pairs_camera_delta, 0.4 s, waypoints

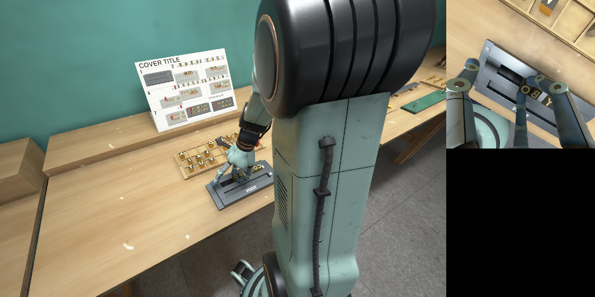R 40 103 670, -19 74 64, 86 -19 47, 64, tips 0 -82 147, 17 10 147, -15 10 147. Base. Camera 577, 0 -72 -69

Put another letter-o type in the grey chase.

position x=+2 y=+1 z=+4 rotation rx=-1.4 ry=+0.7 rz=-0.7 grip=-16 thumb thumb_x=+0 thumb_y=+0 thumb_z=+0 index index_x=-9 index_y=-1 index_z=-3 middle middle_x=+6 middle_y=-1 middle_z=-2 | base forward=+0 left=+0 turn_left=+0.0
